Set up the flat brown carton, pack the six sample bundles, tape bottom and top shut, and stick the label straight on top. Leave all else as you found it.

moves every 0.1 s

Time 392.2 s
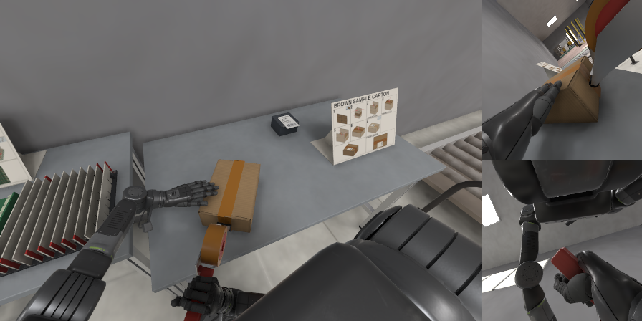C546 R460634270412455512543411483000t527553613i521543587m506532576r492526573l479526571e553633262 L457662346541589517417545467029t555396574i527357597m504347602r482355597l460377585e421603262 E468546

Lm502510509
Lt500500501m502510510
R499499501
R498499502 Lm502510510
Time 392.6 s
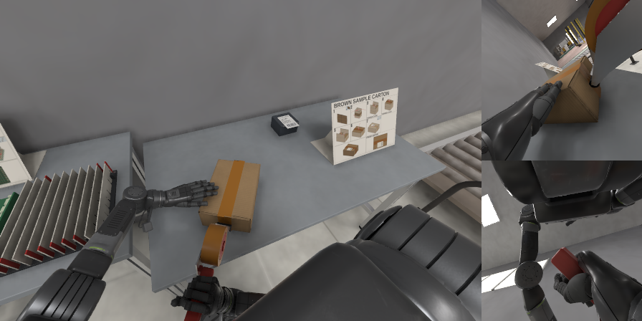C546 R461634270412455512543411483000t527553613i521543587m506532576r492526573l479526571e552633262 L457662346541589517417545467029t556396574i527357597m504347602r482355597l460377585e421603262 E468546

hold
Lt501501500m502510510
Li501506507
Lm502510511
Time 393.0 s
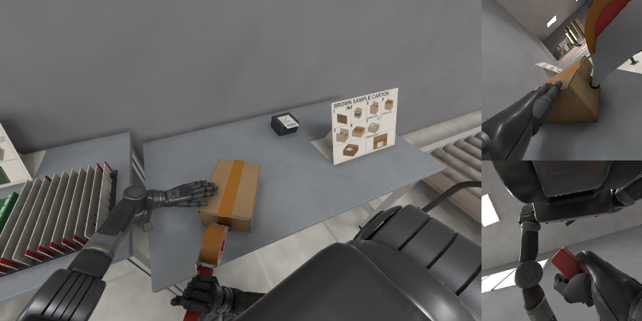C546 R460634270412455512543411483000t527553613i521543587m506532576r492526573l479525571e552633262 L457662346541589517417545467030t556396574i526357597m504347602r482355597l460377585e422603262 E468546

R500492505501499497500 Lt500500501
R502476515498496493500 Lm503509510
R504465524494495493500 Li501506506r500503504
R506464529490497497500 Lm503509509
